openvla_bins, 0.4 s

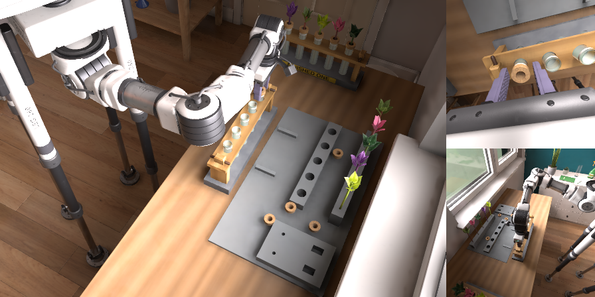R 111 -170 1321, -2 60 80, -46 71 -54, 42. Base. Camera 1880, 1 -60 -80

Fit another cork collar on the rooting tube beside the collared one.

131 125 102 128 120 117 110 128 128 128
